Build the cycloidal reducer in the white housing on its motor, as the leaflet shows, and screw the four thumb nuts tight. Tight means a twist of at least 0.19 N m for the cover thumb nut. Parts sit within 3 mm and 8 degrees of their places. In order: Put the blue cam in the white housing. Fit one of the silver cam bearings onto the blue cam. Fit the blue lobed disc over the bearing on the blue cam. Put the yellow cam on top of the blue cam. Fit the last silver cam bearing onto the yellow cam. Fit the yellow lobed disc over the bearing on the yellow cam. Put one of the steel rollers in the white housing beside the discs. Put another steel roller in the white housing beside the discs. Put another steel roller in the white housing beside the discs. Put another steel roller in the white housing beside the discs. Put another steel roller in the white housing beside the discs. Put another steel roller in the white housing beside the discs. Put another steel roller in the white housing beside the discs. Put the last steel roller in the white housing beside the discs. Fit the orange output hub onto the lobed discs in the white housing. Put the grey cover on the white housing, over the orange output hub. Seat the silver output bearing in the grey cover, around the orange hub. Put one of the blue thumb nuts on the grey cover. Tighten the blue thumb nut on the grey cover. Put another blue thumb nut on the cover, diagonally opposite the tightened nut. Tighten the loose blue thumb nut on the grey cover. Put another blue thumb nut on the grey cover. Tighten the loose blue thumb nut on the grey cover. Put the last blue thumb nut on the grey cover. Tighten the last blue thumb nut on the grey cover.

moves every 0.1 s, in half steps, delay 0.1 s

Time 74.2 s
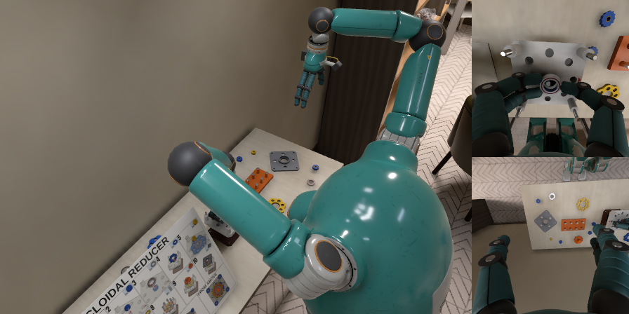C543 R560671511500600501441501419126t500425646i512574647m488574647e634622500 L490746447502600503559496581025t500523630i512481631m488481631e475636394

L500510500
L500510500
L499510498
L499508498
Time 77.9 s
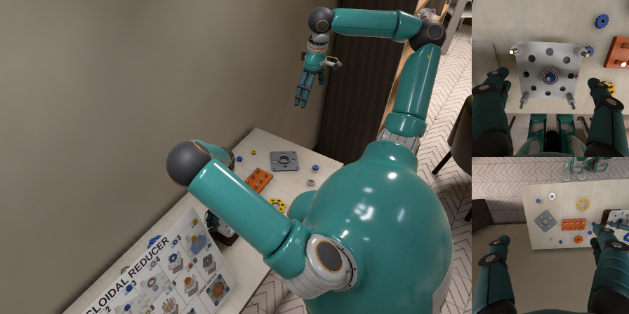C543 R560670511500600501441501419126t500425646i512574647m488574647e634622500 L489741447502600503559496581126t500573646i512426647m488426647e475633391

L500496500t500496500i500504500m500504500
L500472500t500488500i500512500m500512500e506480490
L495444498500496500500t500488500e507466475
L475428493500480500500t500490499i500510499m500510499e502460460
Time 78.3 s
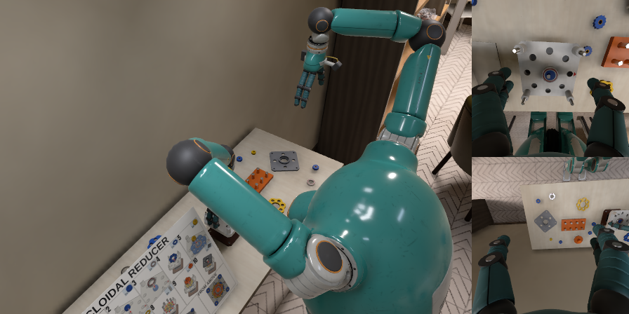C543 R560670511500600501441501419126t500425646i512574647m488574647e634622500 L489735447502600503558496581111t500564646i512436647m488436647e475630389

L451432486499462498500t500493499i500510499m500510499
L426470480497450499500t500495500i500511500m500511500
L408510476497444499500t500495500i500511500m500510500
L403536475497442499500t500494500i500505500m500505500
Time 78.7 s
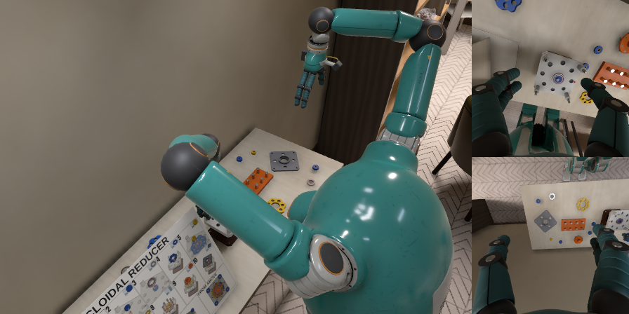C543 R560670511500600501441501419126t500425646i512574647m488574647e634622500 L477727443502600502532497595094t500558646i512447647m488447647e474626382

L404540476498440501500t500493500i500504500m500504500e469538481
L407542474498440501500t500502500e466546480
L407544474498442501500t500500501i500505500m500505500e465554479
L406544475498442501500t500497500i500501500m500501500e471554485
